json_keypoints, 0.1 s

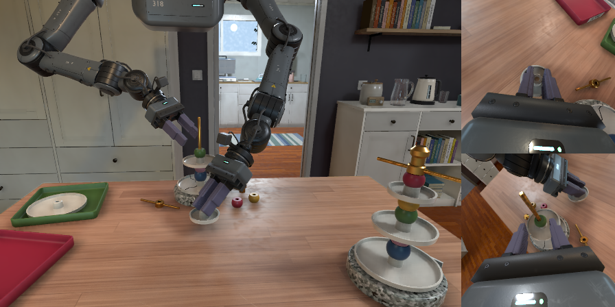R 410 -6 999, 47 62 -62, 70 -69 -16, 45. L 610 9 888, 39 -66 -64, -86 -51 0, 21. Base. Camera 1161 -49 1186, -93 20 -30, 21 98 1
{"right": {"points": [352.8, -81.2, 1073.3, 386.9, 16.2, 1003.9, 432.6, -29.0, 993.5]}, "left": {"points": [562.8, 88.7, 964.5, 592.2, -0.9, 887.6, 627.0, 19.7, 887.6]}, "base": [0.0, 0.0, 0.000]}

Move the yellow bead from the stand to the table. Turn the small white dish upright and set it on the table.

{"right": {"points": [351.6, -69.8, 1069.5, 388.7, 21.7, 993.9, 436.5, -22.4, 991.9]}, "left": {"points": [562.7, 88.8, 959.4, 595.8, 1.3, 882.6, 623.4, 17.6, 882.6]}, "base": [0.0, 0.1, 0.000]}
